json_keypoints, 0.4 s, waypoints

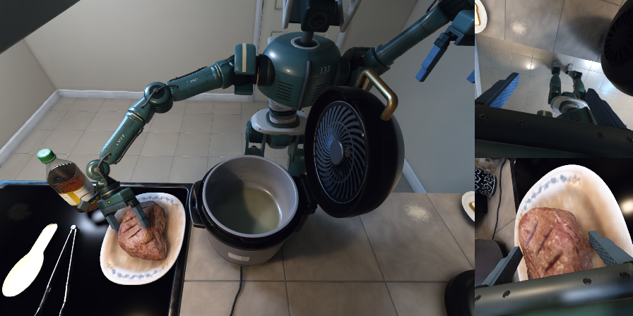R 546 -569 975, 57 43 -70, 0 -85 -53, 110. L 386 229 1436, 0 0 -100, 0 -100 0, 110. Camera 855 -252 1684, -65 3 -76, 0 100 3
{"right": {"points": [476.9, -621.3, 1058.8, 545.8, -514.2, 1009.8, 545.6, -624.4, 940.9]}, "left": {"points": [386.2, 228.9, 1555.7, 386.3, 163.9, 1435.7, 386.3, 293.9, 1435.7]}}

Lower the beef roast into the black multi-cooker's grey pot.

{"right": {"points": [485.9, -609.0, 1062.4, 545.4, -501.0, 1003.9, 545.5, -614.0, 939.8]}, "left": {"points": [386.3, 229.1, 1555.5, 386.3, 164.1, 1435.5, 386.3, 294.1, 1435.5]}}
